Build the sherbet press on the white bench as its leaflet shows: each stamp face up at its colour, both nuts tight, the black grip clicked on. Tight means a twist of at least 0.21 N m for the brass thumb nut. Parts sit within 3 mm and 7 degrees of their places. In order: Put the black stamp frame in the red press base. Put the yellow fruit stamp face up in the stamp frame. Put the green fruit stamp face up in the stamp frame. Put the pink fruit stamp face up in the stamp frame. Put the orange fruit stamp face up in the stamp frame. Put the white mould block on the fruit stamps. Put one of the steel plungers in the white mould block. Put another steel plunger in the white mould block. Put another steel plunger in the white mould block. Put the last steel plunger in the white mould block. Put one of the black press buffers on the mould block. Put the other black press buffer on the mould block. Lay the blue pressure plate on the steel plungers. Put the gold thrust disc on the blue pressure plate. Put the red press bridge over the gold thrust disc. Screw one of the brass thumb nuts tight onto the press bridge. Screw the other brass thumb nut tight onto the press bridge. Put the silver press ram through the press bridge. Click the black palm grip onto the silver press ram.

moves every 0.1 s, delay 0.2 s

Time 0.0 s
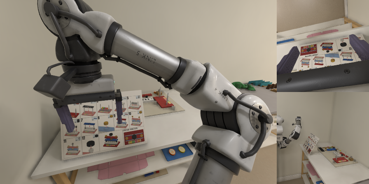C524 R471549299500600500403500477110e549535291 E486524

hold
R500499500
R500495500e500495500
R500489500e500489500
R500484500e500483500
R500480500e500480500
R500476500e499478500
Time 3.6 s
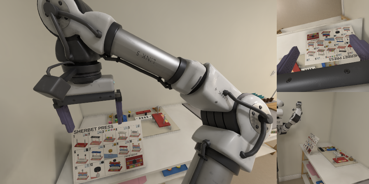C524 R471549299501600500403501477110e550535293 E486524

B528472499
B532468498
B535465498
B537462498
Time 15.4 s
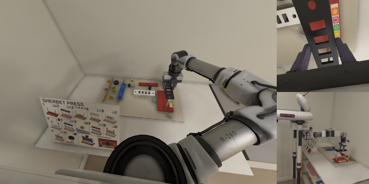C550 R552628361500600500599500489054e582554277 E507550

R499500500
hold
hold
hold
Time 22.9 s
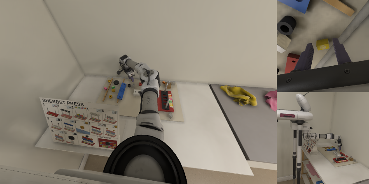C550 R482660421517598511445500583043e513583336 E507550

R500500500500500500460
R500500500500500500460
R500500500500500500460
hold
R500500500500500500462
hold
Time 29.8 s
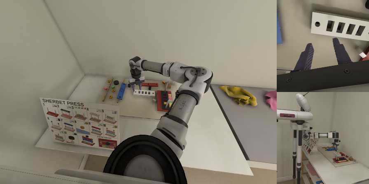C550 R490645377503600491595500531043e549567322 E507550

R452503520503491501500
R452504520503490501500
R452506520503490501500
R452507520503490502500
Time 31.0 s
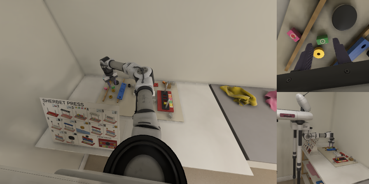C550 R441656398500600499578500562043e505580337 E507550

R500501500
R500505500501501500500
R500509499
R500512499500501500500
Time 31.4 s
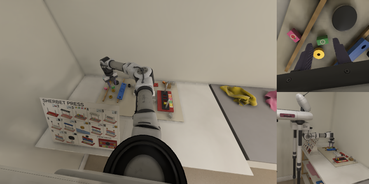C550 R441656398500600500579500562043e506580337 E507550

R500513500
R500509500
hold
hold
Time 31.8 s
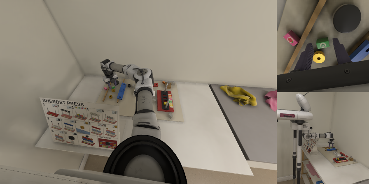C550 R441661398500600500579500561043e505583337 E507550

R500500500500500500460
R500500500500500500460
R500500500500500500460
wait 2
R500500500500500500471
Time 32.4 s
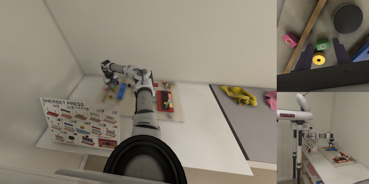C550 R441661398500600500579500561036e505583337 E507550

hold
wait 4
R504487499500501500500
R510474497500502500500
R523470492500505501500
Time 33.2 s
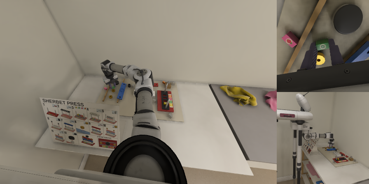C550 R441661397500600500579500561026e506581337 E507550

R536474487499507500500
R544479485499509500500
R547484483499510500500
R548488482499510500500
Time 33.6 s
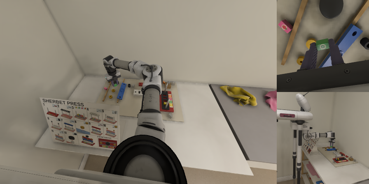C550 R453649393500600501584500554026e523573334 E507550

R549491482499510500500
R550493482500510500500
R550495482500510500500e544496475
R550496482499510500500e540496474
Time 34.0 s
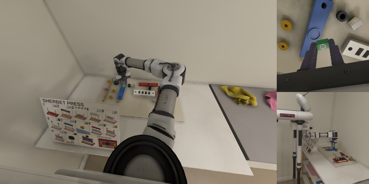C550 R474644386500600501591500541026e543567326 E507550

R549498482499510500500
R549499483499510500500
R549500482499510500500
R550501482500510500500
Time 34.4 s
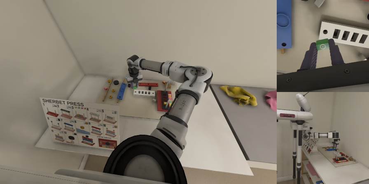C550 R496643378500600501596500526026e560565313 E507550

R550502483500510500500
R549502483499510500500
R549504482499510500500
R549506482500510499500
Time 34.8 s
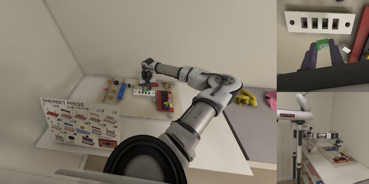C550 R518643370499600500599501511026e573563299 E507550

R549508482500510499500
R548510483500509500500
R544513484500509500500
R532518488500507500500
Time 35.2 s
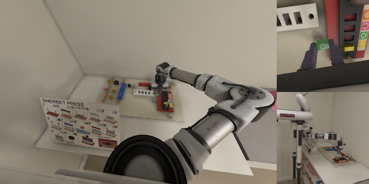C550 R539646362500600500600500496026e582563284 E507550

R518520494
R507513498500501499500
hold
R500499500500500500500
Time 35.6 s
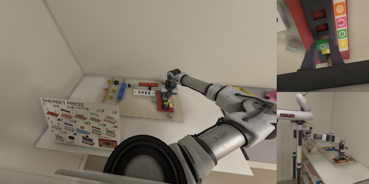C550 R551653358500600500599500488026e584567279 E507550

hold
R500500500
hold
R500503500
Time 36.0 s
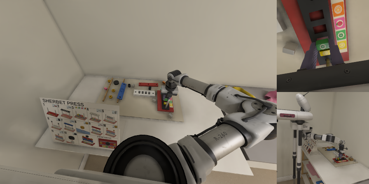C550 R551654358500600500599500488026e584566279 E507550

R500505500
R500505500
R500504500
R500504500
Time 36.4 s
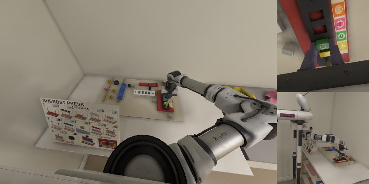C550 R551655358500600500599500488026e584567279 E507550

R500505500
R500506499
R500504499
hold
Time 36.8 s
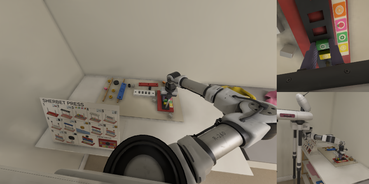C550 R552657358500600500599500488026e584569279 E507550

hold
R500501500500500500510
hold
hold
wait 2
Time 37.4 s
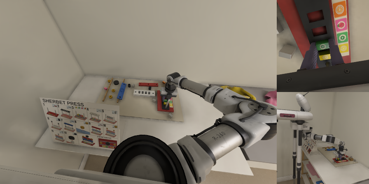C550 R552658358500600500599500488032e584569279 E507550

hold
R495488502
R488477504500501500500
R473478508500503500500
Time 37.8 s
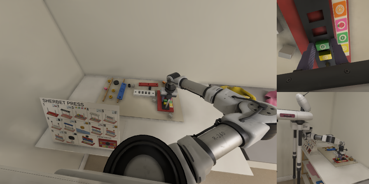C550 R551656358500600500599500488036e584568279 E507550

R459485512500504500500
R452490514499504500500
R450492514500504500500
R449494514500505500500
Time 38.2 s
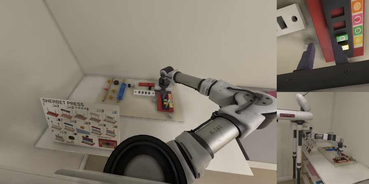C550 R535648362500600500598500483036e579564289 E507550

R449496514500505500507e479505533
R450497515500504501500e477504532
R450498514500504501500e474502532
R450498514500505500500e471502532
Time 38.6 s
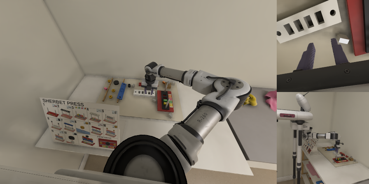C550 R513646369500600500597500476036e570564303 E507550

R449499514500505500500
R450499515501504500500
R450499514501504500500
R450500514500505500500
